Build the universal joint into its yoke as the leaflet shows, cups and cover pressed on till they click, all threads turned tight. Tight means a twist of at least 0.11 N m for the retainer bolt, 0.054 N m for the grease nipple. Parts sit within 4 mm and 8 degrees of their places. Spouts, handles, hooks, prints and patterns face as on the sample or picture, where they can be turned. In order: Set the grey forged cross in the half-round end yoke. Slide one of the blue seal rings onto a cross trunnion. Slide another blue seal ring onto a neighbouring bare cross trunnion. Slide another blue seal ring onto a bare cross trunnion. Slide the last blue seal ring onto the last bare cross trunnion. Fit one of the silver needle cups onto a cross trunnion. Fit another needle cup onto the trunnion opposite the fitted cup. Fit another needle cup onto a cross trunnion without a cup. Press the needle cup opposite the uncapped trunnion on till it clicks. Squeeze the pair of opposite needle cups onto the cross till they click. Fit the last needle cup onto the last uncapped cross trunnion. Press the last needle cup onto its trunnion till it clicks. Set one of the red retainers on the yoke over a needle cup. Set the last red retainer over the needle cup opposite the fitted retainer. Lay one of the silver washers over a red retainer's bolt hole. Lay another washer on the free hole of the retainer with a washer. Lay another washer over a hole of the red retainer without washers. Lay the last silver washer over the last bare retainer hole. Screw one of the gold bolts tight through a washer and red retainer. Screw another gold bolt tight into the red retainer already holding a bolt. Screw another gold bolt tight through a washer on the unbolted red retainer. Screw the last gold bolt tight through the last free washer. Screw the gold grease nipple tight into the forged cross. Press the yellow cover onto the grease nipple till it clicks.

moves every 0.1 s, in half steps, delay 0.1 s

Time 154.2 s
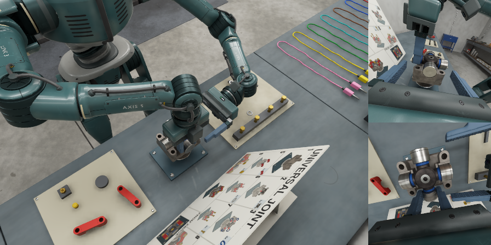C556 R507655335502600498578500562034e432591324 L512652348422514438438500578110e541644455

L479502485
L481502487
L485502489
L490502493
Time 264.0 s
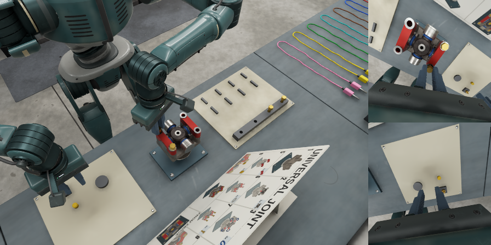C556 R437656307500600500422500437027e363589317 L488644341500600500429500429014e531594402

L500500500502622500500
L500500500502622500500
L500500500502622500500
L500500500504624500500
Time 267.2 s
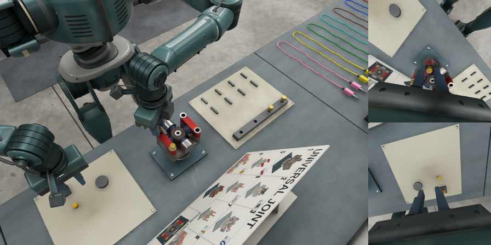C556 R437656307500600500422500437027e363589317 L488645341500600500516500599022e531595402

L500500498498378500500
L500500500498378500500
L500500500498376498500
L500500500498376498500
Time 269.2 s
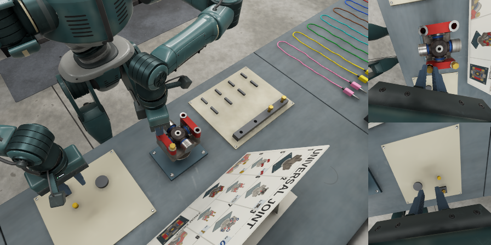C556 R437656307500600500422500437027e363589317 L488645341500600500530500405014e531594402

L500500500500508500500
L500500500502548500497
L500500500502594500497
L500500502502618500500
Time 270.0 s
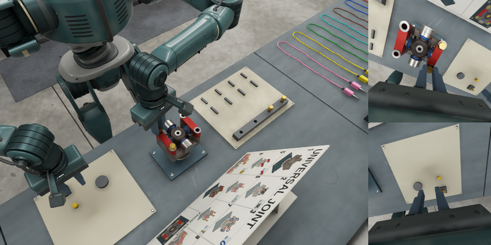C556 R437656307500600500422500437027e363589317 L488645341500600499422499437014e531594402

L500500502504622498500
L500500502502622498500
L500500502502622500500
L500500502504622500500
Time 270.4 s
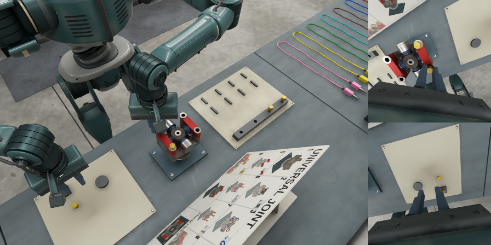C556 R437656307500600500422500437027e363589317 L488645341500600499402500519014e531595402

L500500502504624500500
L500500502504624500500
L500500502502622500500
L500500502502622500500
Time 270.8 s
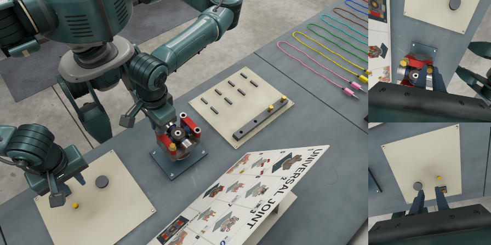C556 R437656307500600500422500437027e363589317 L488645341500600500452500588014e531595402

L500500502502622500500
L500500502504622500500
L500500502504622500500
L500500502504622500500
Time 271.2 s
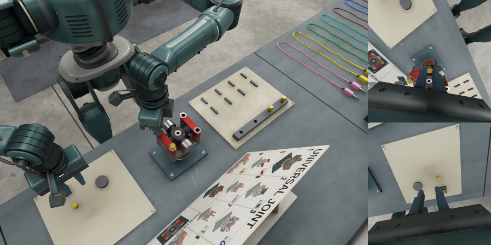C556 R437656307500600500422500437027e363589317 L488645341500600500536500593014e531595402

L500500502502622500500
L500500500502624500500
L500500500502624498500
L500500500504622498500
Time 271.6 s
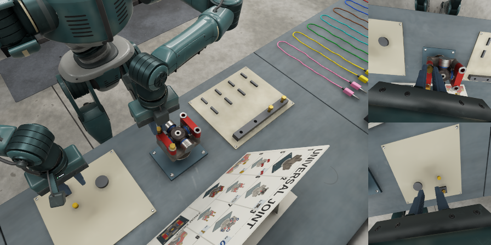C556 R437656307500600500422500437027e363589317 L488645341500600500595500532014e531595402

L500500500504614500500
L500500500502574500500
L500500500500530500500
hold
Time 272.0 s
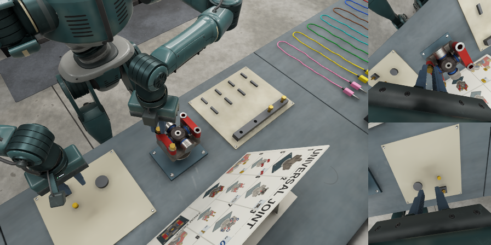C556 R437656307500600500422500437027e363589317 L488645341501600500598499478014e531595402

hold
L500500500500500500510
L500500500500492500508
L500500500498450500500
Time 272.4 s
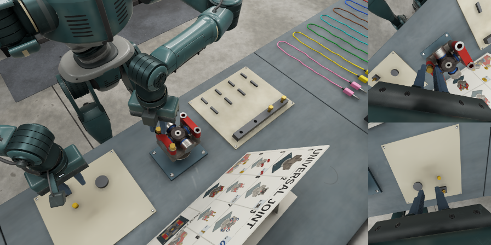C556 R437656307500600500422500437027e363589317 L488645341501600500598500480023e531595402

L500500500498406500500
L500500500498384500500
L500500500498378500500
L500500500498378500500
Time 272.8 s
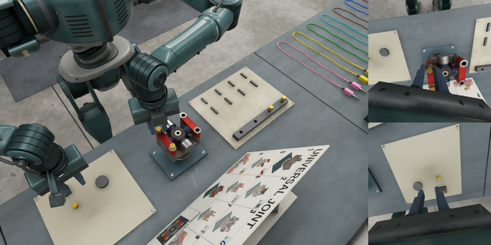C556 R437656307500600500422500437027e363589317 L488645341500600500586500552022e531595402

L500500500498378500500
L502500500498378500500
L500500500498376500500
L500500500498378500500
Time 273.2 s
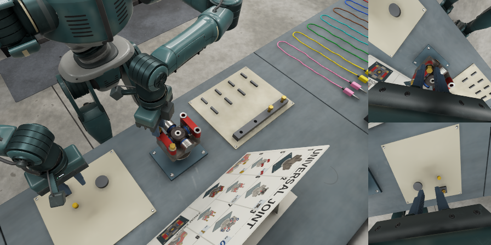C556 R437656307500600500422500437027e363589317 L488645341500600500515500599022e531595402

L500500500498378500500
L500500500498378500500
L500500500498378500500
L500500500498378498500
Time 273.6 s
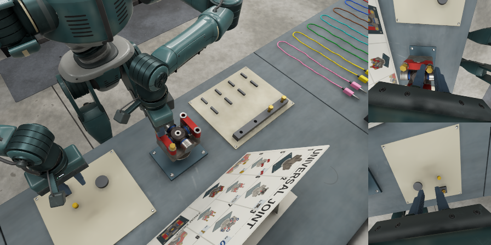C556 R437656307500600500422500437027e363589317 L488645341500600500443500582022e531595402

L500500500498376498500
L500500500498378500500
L500500500496378500500
L500500500498378500500
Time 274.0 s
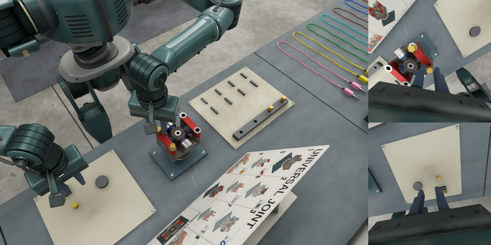C556 R437656307500600500422500437027e363589317 L488645341500600500400500498022e531595402

L500500500498378500500
L500500500498378500500
L500500500498378500500
L500500500498378500500
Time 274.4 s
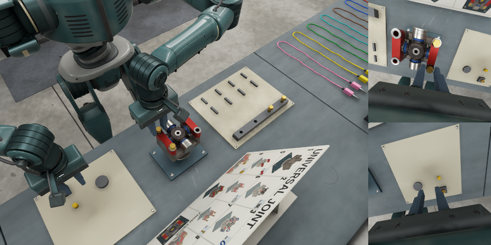C556 R437656307500600500422500437027e363589317 L488645341500600500437500422022e531595402

L500500500498378500500
L500500500498376500500
L500500500498386500500
L500500500500426500500
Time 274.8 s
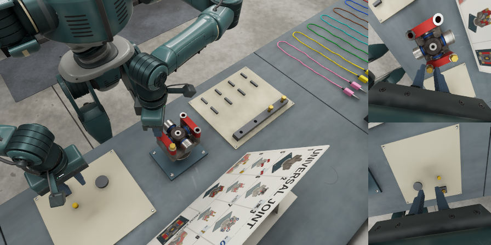C556 R437656307500600500422500437027e363589317 L488645341500600500508500400022e531594402

L500500500500470500489
hold
hold
hold
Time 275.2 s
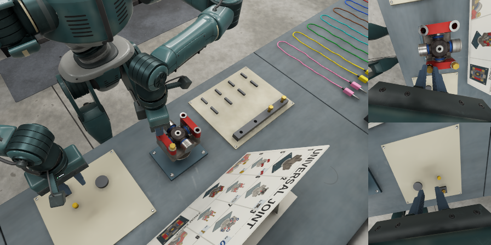C556 R437656307500600500422500437027e363589317 L488645341500600500530500405014e531594402

L500500502500508500500
L500500502502550500497
L500500502502594500497
L500500500502618500500
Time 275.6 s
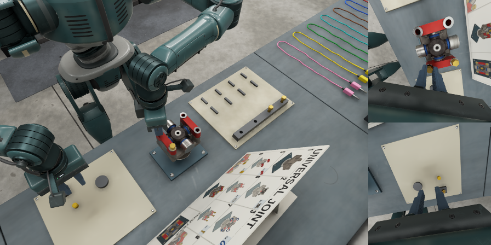C556 R437656306500600500422500437027e363589317 L488645341500600500498500400014e531594402

L500500500502622500500
L500500502502622500500
L500500502502622500500
L500500502504622500497
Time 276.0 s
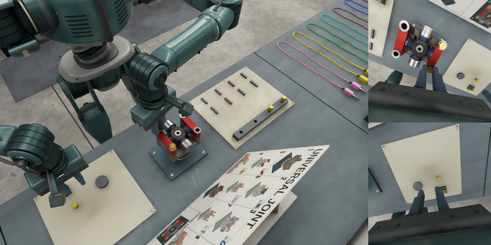C556 R437656306500600500422500437027e363589317 L488645341500600499422500437014e531595402

L500500502504622498500
L500500502502622500500
L500500502502622500500
L500500502502622500500
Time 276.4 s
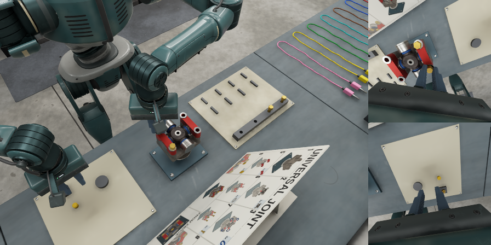C556 R437656307500600500422500437027e363589317 L488645341500600499402500519014e531595402

L500500502502624500500
L500500502504624500500
L500500502504622498500
L500500502504622498500
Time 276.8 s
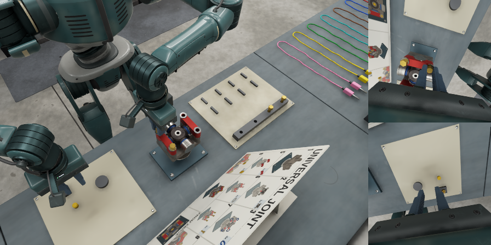C556 R437656307500600500422500437027e363589317 L488645341500600500452500587014e531595402

L500500502502622500500
L500500502502622500500
L500500502504622500500
L500500502504624500500
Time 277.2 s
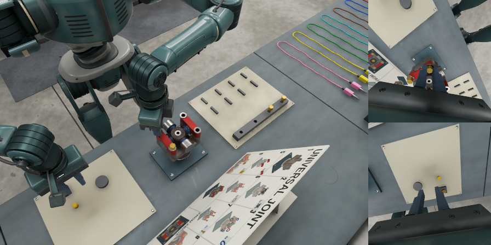C556 R437656307500600500422500437027e363589317 L488645341501600499536500593014e531595402

L500500502504622500500
L500500502504622500500
L500500502504622500500
L500500502504622500500
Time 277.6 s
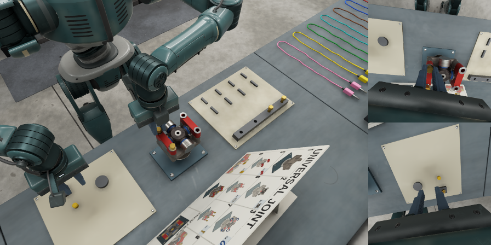C556 R437656307500600500422500437027e363589317 L488645341500600500590500543014e531595402

L500500502502614500500
L500500502502574500500
L500500502502530500500
hold
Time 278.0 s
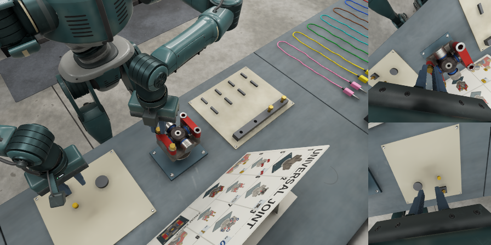C556 R437656307500600500422500437027e363589317 L488646341500600500598500479014e531595402

L500500502500500500500
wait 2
L500500500500500500510
L500500500500492500508
L500500498500450500500
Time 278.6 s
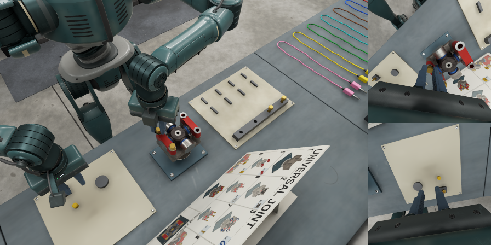C556 R437656307500600500422500437027e363589317 L488646341500600500598500478024e531595402

L500500498500406500500
L500500500498382500500
L500500500498378500500
L500500500498378500500
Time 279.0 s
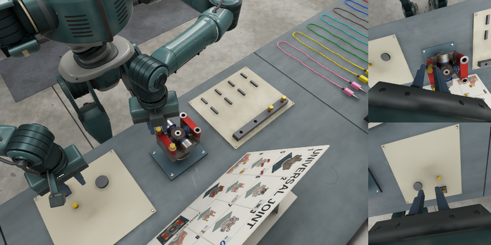C556 R437656307500600500422500437027e363589317 L488646341500600500591500542022e531595402

L500500500498378500500
L500500500498378500500
L502500500498376500500
L500500500498376500500
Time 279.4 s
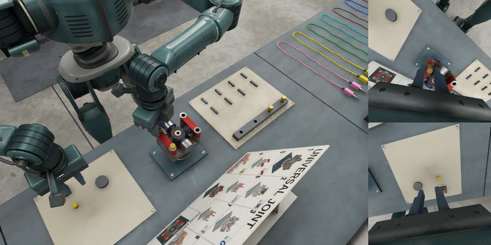C556 R437656307500600500422500437027e363589317 L488646341500600500526500596022e531595402

L500500500498378500500
L500500500498378500500
L500500500498378500500
L500500500498378500500
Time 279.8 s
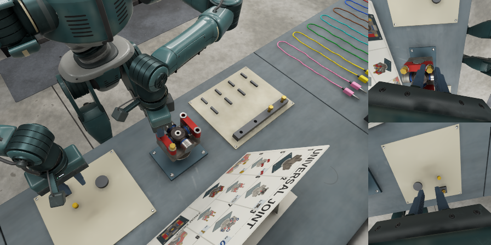C556 R437656307500600500422500437027e363589317 L488646341500600500443500582022e531595402

L500500500498378498500
L500500500498378498500
L500500500498378500500
L500500500498378500500
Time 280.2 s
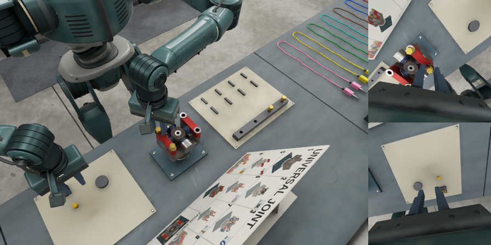C556 R437656307500600500422500437027e363589317 L488646341501600500400501509022e531595402

L500500500498376500500
L500500500498378500500
L500500500498378500500
L500500500498378500500
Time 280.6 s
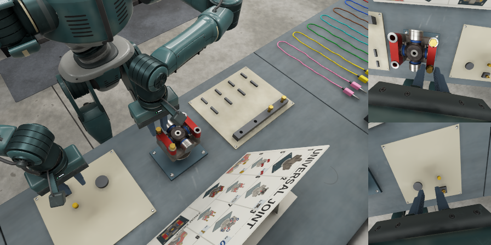C556 R437656307500600500422500437027e363589317 L488646341500600500429500430022e531595402

L500500500498378500500
L500500500498378500500
L500500500498386500500
L500500500498426500500
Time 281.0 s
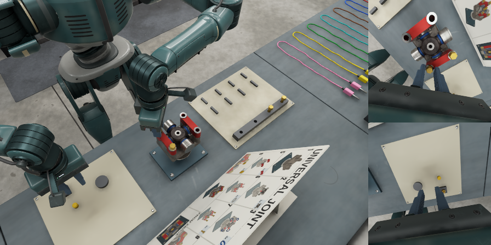C556 R437656307500600500422500437027e363589317 L488646341500600500508500400022e531595402

L500500500500470500489
hold
hold
hold
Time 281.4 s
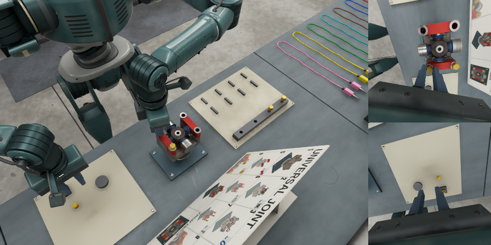C556 R437656307500600500422500437027e363589317 L488646341500600500530500405014e531595402

L500500500500508500500
L500500500500546500497
L500500500502590500497
L500500500502614500497
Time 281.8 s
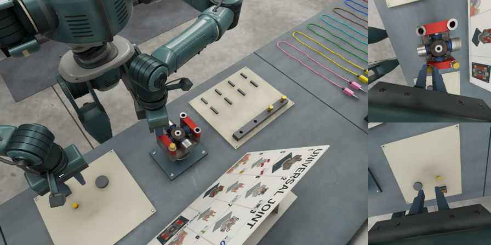C556 R437656307500600500422500437027e363589317 L488646341500600500509500400014e531595402

L500500500502618500500
L500500500502618500500
L500500500502618500500
L500500500502618500500
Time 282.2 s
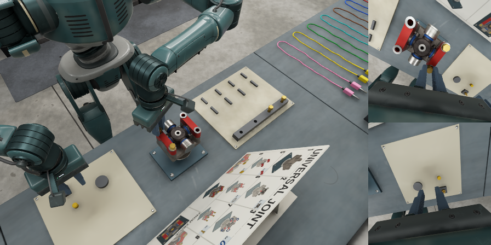C556 R437656307500600500422500437027e363589317 L488646341500600500432500427014e531595402

L500500500502618500500
L500500500502618500500
L500500500502618500500
L500500500502618500500
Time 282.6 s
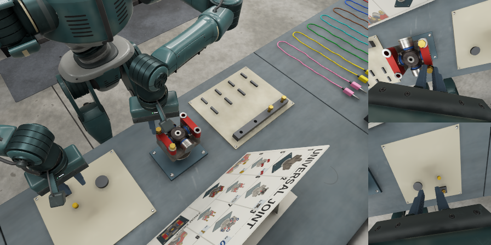C556 R437656307500600500422500437027e363589317 L488646341500600500400500502014e531595402

L500500500502618500500
L500500500502618500500
L500500500502618500500
L500500500502618500500
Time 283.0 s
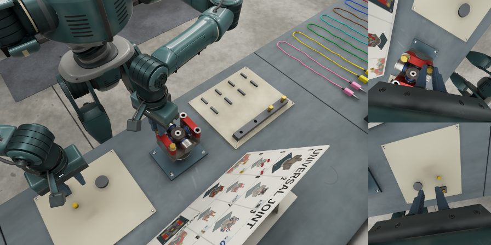C556 R437656307500600500422500437027e363589317 L488646341500600500435500576014e531595402

L500500500502618500500
L500500500502618500500
L500500500502618498500
L500500500502618498500
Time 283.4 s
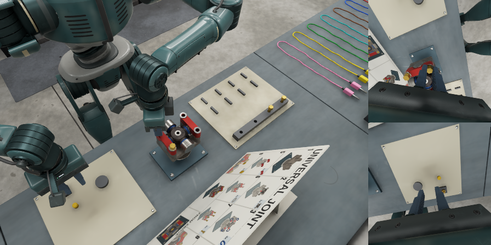C556 R437656307500600500422500437027e363589317 L488646341500600500513500599014e531595402

L500500500504618500500
L500500500504618500500
L500500500502612500500
L500500500502584500500
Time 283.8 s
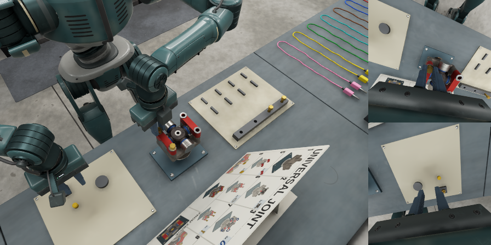C556 R437656307500600500422500437027e363589317 L488646341500600500582500557014e531595402

L500500500502550500500
L500500500500532500500
L500500500500526500500
L500500500500516500500
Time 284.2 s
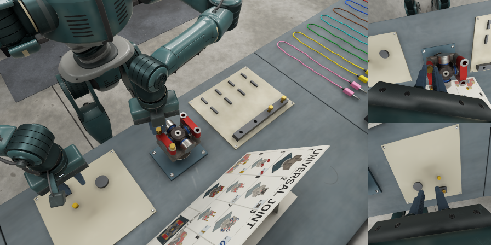C556 R437656307500600500422500437027e363589317 L488646341500600500597500523014e531595402

hold
hold
L500500498500516500500
L500500498500528500500
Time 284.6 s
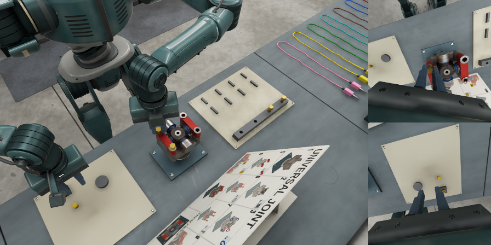C556 R437656307500600500422500437027e363589317 L488646341500600500598500518014e531595402

L500500498500522500500
hold
L500500498500502500500
hold
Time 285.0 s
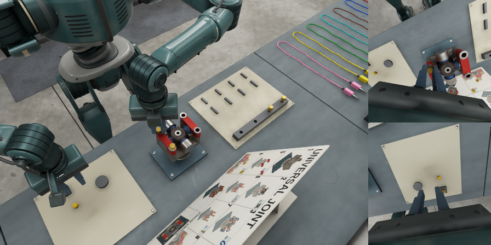C556 R437656307500600500422500437027e363589317 L488646341500600500600500505014e531595402

hold
L500500498500500500510
L500500500500500500508
hold
